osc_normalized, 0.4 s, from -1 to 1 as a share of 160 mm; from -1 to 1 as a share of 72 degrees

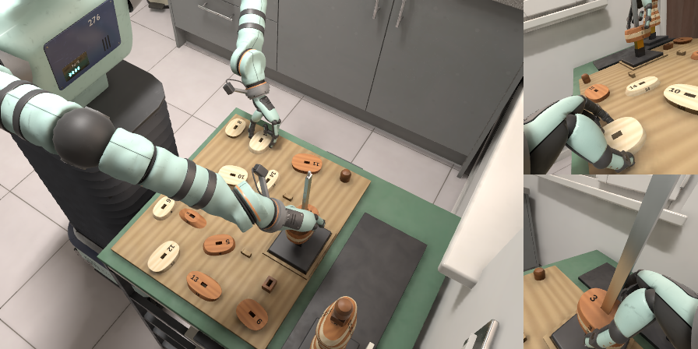R 657 3 123, -13 44 -89, 96 27 -1, 45, tips 13 0 105, 13 78 105, 5 37 58. L 418 204 24, 2 -46 -89, -100 -3 0, 32, tips 13 -7 105, 13 -68 105, 5 -36 62. Base. Camera 856 -448 983, -32 48 -82, 83 55 -1

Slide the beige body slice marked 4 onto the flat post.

[0.001, -0.016, 0.004, 0.000, 0.000, 0.000, -0.11, 0.000, 0.000, 0.000, 0.000, 0.000, 0.000, 0.000, -0.002, 0.020, 0.004, -0.002, 0.020, 0.000, 0.000, 0.000, 0.62, 0.000, -0.092, -0.012, 0.006, 0.089, -0.019, 0.000, -0.001, -0.018, 0.000, 0.000, 0.000]
